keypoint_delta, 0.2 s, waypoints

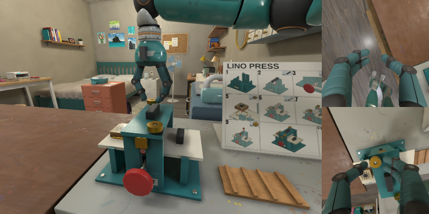R -27 99 392, 1 100 0, 93 -1 -38, 34, tips 0 -26 146, 12 25 146, -12 25 146. L -402 50 37, -34 91 24, 58 0 82, 27, tips 0 22 146, 12 -21 147, -12 -21 147. Base. Head -31 19. Camera 269, 0 32 95, 100 0 0

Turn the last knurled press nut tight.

R500499499492500475508500528t500500499i500500500m500501500 L500500500497500496502500503t500499500i500500500m500500500 B500500500 E501500
